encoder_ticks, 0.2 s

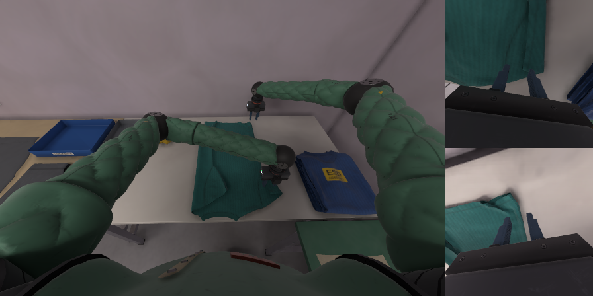R joints 86 28 -110 65 96 -69 35, 972 -218 79, 0 0 -100, 2 -100 0, 33. L joints 71 6 -100 111 68 -86 109, 476 -224 79, 0 0 -100, 2 -100 0, 39. Torso joints 769. Base. Head 0 49. Camera 145 -3 724, 65 0 -76, 0 -100 0
3028,2365,801,2786,3140,1264,2451,33,2859,2116,914,3314,2820,1065,3284,39,769,0,0,2048,2048,2602

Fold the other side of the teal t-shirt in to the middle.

3010,2338,803,2734,3143,1271,2428,33,2847,2067,904,3266,2811,1074,3290,39,768,0,0,2048,2048,2600
